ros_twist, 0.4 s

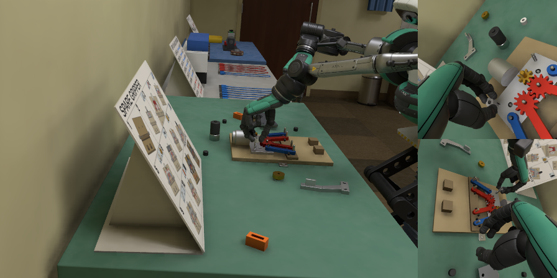R 451 -50 131, 0 -1 -100, 49 87 -1, 22, tips 15 29 124, 24 65 125, 6 65 125, -10 41 66, -22 39 60. L 598 149 59, 0 1 -100, -94 34 0, 7, tips 15 -34 124, 24 -55 125, 6 -57 125, -10 -43 56, -22 -42 51. Base. Camera 746 1239 446, -1 -94 -35, -100 -1 5

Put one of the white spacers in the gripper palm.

right_twist: {linear: {x: 0.000, y: 0.000, z: 0.000}, angular: {x: 0.00, y: 0.00, z: 0.00}}
right_gripper: {position: 0.022}
right_thumb: {thumb_x: 0.000, thumb_y: 0.000, thumb_z: 0.000}
right_index: {index_x: 0.000, index_y: 0.000, index_z: 0.000}
right_middle: {middle_x: 0.000, middle_y: 0.000, middle_z: 0.000}
right_ring: {ring_x: 0.000, ring_y: 0.000, ring_z: 0.000}
right_little: {little_x: 0.000, little_y: 0.000, little_z: 0.000}
left_twist: {linear: {x: 0.005, y: -0.003, z: -0.004}, angular: {x: 0.00, y: 0.00, z: 0.00}}
left_gripper: {position: 0.000}
left_thumb: {thumb_x: 0.000, thumb_y: 0.000, thumb_z: 0.000}
left_index: {index_x: 0.000, index_y: 0.000, index_z: 0.000}
left_middle: {middle_x: 0.000, middle_y: 0.000, middle_z: 0.000}
left_ring: {ring_x: 0.000, ring_y: 0.000, ring_z: 0.000}
left_little: {little_x: 0.000, little_y: 0.000, little_z: 0.000}
cmd_vel: {linear: {x: 0.000, y: 0.000}, angular: {z: 0.000}}
